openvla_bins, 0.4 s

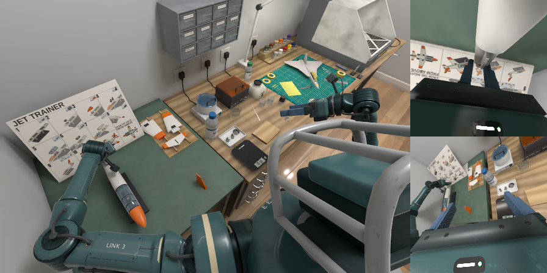R 297 -92 685, -78 4 62, 59 -25 76, 110. L -447 85 841, -36 19 91, -77 50 -41, 24. Base. Camera 1582, 2 -62 -78

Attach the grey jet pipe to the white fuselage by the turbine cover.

128 128 128 128 128 128 255 125 125 131 127 129 127 56 128 128 128
